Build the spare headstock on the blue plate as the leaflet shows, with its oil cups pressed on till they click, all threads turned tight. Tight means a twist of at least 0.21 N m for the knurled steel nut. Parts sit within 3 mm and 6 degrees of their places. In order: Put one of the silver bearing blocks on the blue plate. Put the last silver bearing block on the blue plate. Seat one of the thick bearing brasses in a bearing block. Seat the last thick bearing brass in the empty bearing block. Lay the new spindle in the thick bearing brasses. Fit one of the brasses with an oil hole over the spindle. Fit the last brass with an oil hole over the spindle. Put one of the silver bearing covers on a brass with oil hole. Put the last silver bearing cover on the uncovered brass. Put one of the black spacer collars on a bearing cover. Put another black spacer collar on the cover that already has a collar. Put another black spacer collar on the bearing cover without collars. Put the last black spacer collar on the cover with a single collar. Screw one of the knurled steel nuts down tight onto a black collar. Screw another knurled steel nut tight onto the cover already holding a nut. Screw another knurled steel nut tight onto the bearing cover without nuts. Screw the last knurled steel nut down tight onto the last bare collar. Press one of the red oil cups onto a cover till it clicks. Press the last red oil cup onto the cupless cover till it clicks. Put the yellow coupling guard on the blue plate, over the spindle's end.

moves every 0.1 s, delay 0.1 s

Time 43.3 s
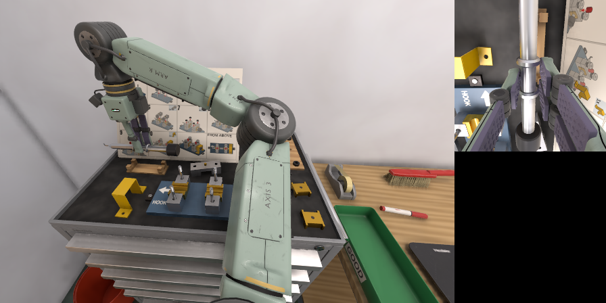C537 R440569352500600500509500600020e519543327

R542479472
R543482471
R544490471499499499500
R543499471
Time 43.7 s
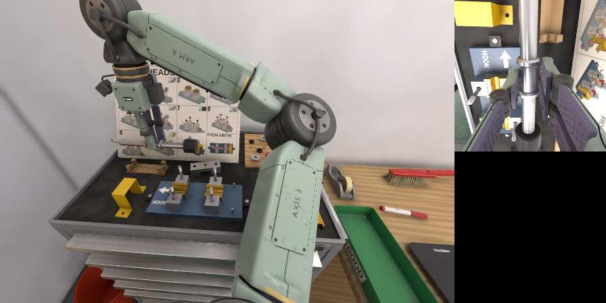C537 R456559341500600501509499600020e534539320

R541507473e542501474
R537512475e542498468
R530519479499499499500e535506476
R523526484e527515486
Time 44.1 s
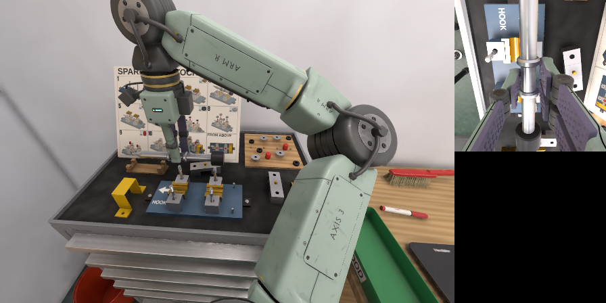C537 R473561330500600501508499600020e552540310

R514528490e521510487
R508524495e515499484
R504516497e509498489
R502509499e504501496
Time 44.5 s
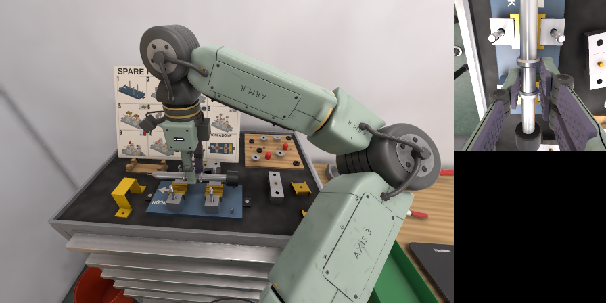C537 R480573325500600500507500600020e562544303

hold
R500500500
hold
hold
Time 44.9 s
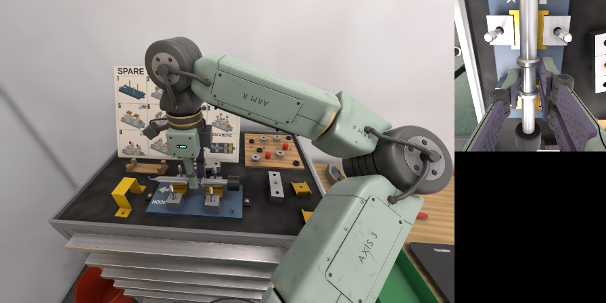C537 R481575324500600500507500600020e563544302

R500502500
R500506500
R500508500
R500507500
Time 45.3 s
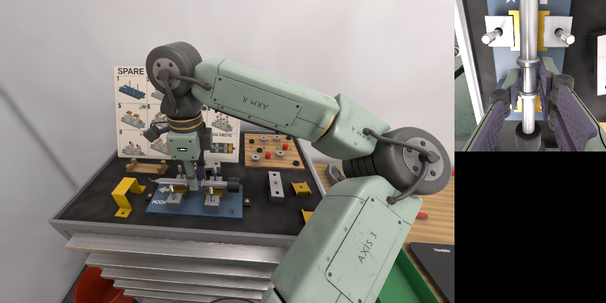C537 R481577324500600500507500600020e563545302

R500507499
R500507499
R500505500
R500503500
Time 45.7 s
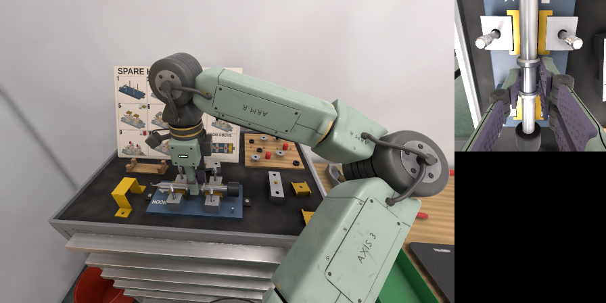C537 R480581324500600500507500600020e564547302

R500502500
R500500500
hold
hold
R500500500500500500510
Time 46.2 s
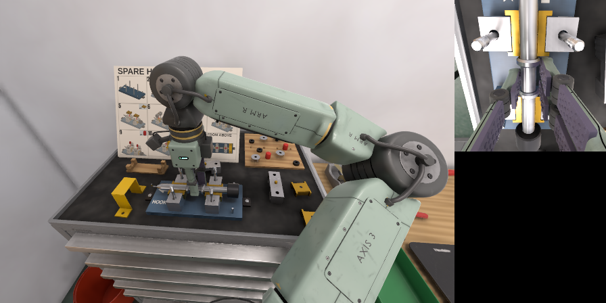C537 R480582324500600500507500600020e564547302

hold
hold
hold
hold
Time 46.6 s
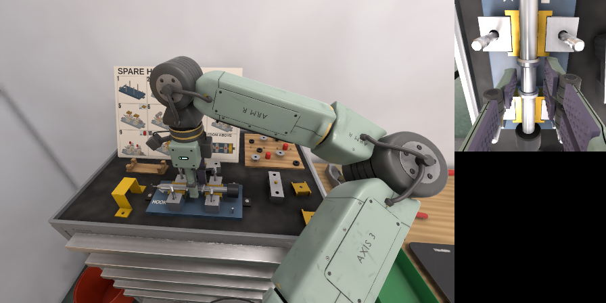C537 R480582324500600500507500600030e564547302

hold
R500497500
R500490500
R501479500500499500500
R504467500500498500500
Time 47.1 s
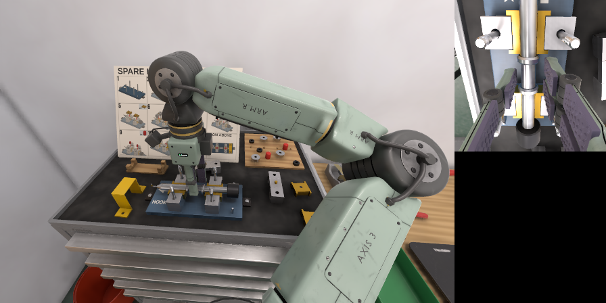C537 R480579324500600500507500600030e564546302

R510464501500493500524
R518471502500487500500e504498495
R529482503500480500500e513500484
R540492504500473499500e522500472
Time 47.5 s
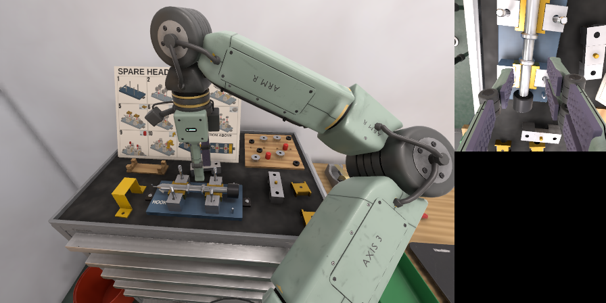C537 R486566325500600500493499600041e563543301

R545500505500469499500e525502466
R547505506499467500500e526505463
R546509505499468500500e523506463
R547512505500467499500e521507463
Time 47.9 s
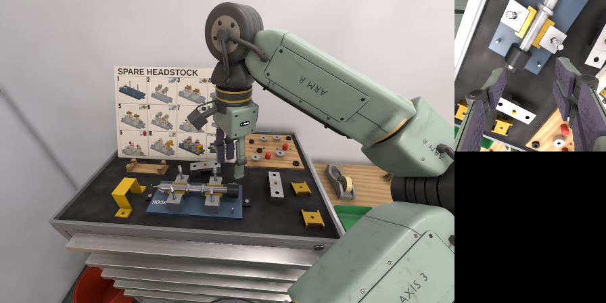C537 R505566327499600500450500586054e573545287

R547515505501467499500e518507464
R546515505500468499500e515505464
R547515505500467499500e512503464
R546514505500467499500e509501466
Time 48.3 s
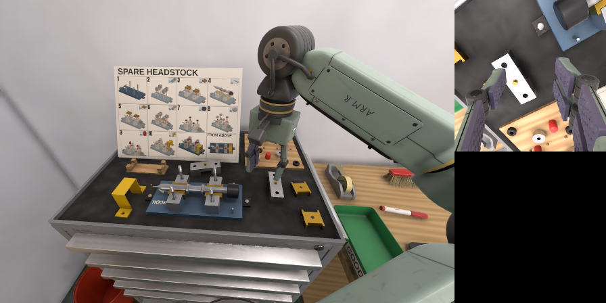C537 R526572329500600500415500553054e582548272

R545514505500468500500e506498467
R544515505500469500500e504498470
R538515504501473499500e505507481
R528514503501480499500e506514492
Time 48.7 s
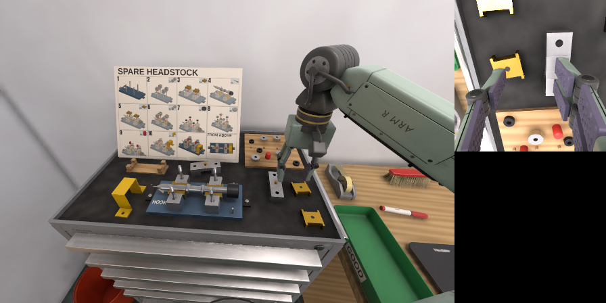C537 R545579331499600499400499509054e585548258

R516512502500488499500e505512496
R508510501500494499500e501502496
R502507501e500498495
Re500498497
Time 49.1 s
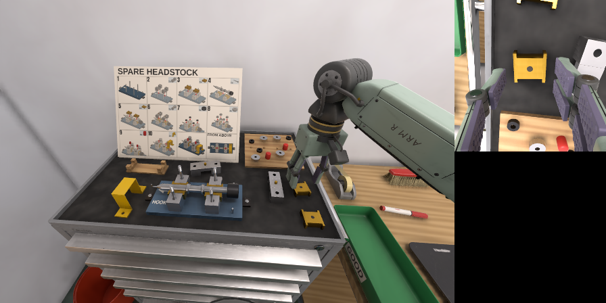C537 R551584332500600500400500493054e587552255

hold
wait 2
R500503500
R500507500
R500510500
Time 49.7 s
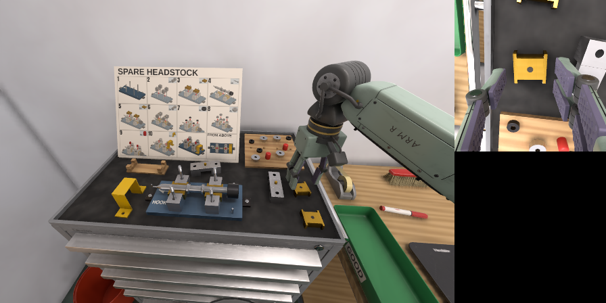C537 R551585332500600500400500494054e587552254

R500511500
R500509500
R500506500
R500503500
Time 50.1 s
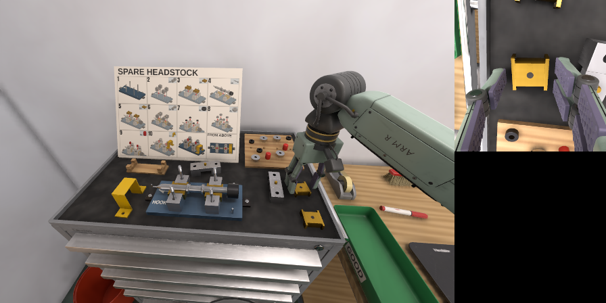C537 R551589332500600500400500494054e587554254

hold
hold
R500500500500500500477
hold
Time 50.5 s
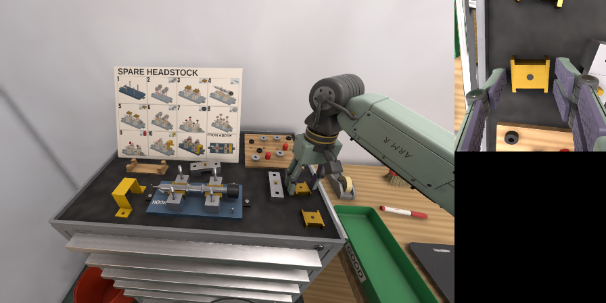C537 R551590332500600500400500494054e587555254

hold
hold
hold
hold
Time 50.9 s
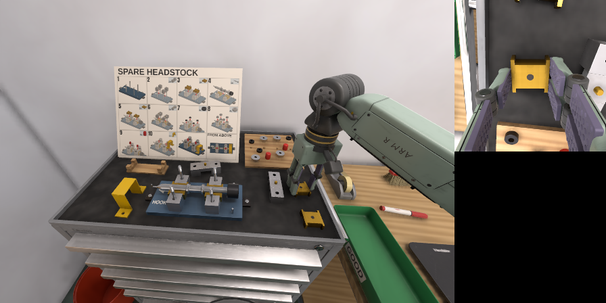C537 R551590332500600500400500494041e587555254

hold
hold
R499494500
R497487500
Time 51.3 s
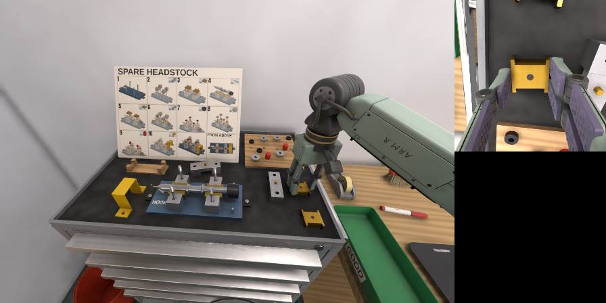C537 R551590332500600500400500494041e587555254

R489479498
R480473497500501500500
R473475496500502500500e491478506
R467479495500502501500
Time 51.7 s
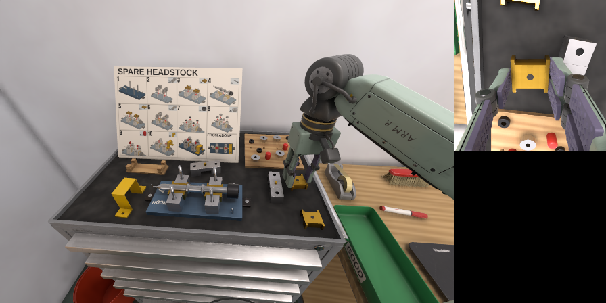C537 R545580332501600500400501495041e586550256

R459482493500503501500
R454483493500503500500e490484517
R452484493500503500500e490489525
R453484493500503501500e489490527
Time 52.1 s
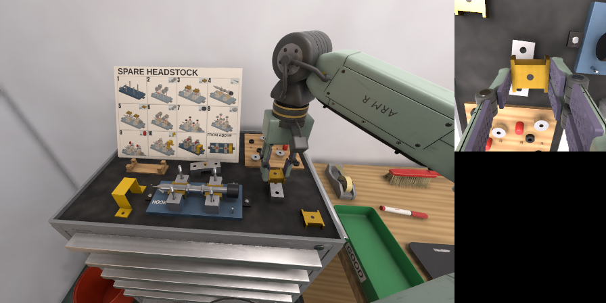C537 R527572329501600501400501499041e581541261

R452483493500503501500e487492532
R451483492499503500500e483487530
R453486492499503500500e480480523
R456489493500503501500e481484523
